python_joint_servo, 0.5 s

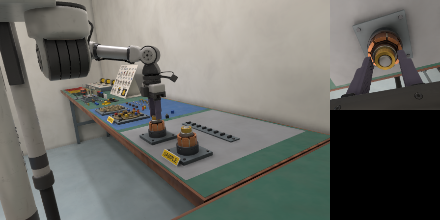R joints -99 98 95 136 88 81 -39, 527 176 94, 0 0 -100, 4 -100 0, 40. Torso joints 627. Base. Camera 224 -599 305, 40 89 -23, 90 -42 -8
arm.servo_j([-1.724, 1.710, 1.661, 2.368, 1.537, 1.409, -0.673])
arm.gripper.move(0.040)
torso.move(0.627)
base.move(0.000, 0.000, 0.000)

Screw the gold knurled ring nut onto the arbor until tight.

arm.servo_j([-1.724, 1.710, 1.662, 2.369, 1.538, 1.410, -0.674])
arm.gripper.move(0.000)
